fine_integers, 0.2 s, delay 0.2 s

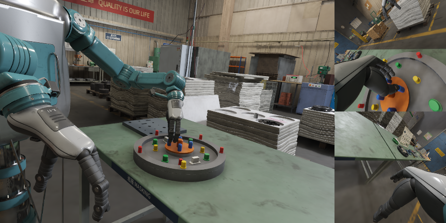R 473 -207 137, 0 0 -100, 100 0 0, 96, tips 15 -12 123, 21 106 124, 4 106 125. L 480 275 86, 0 0 -100, -51 86 0, 25, tips 15 -27 124, 23 -67 126, 6 -67 125. Base. Camera 693 -434 342, -31 93 -21, 94 34 9
47341,-20654,13693,-22208,-22218,7,9600,1503,-1202,12308,2121,10563,12425,404,10632,12533,48019,27517,8648,8273,-30257,-16,2459,1500,-2709,12406,2344,-6678,12556,631,-6658,12537,0,0,0

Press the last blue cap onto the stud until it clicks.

47355,-20626,13718,-22208,-22220,4,9600,1500,-1198,12309,2123,10560,12426,403,10630,12534,47939,27542,6726,8296,-30272,-14,2458,1476,-2660,12408,2331,-6693,12555,628,-6717,12532,-16,2,2
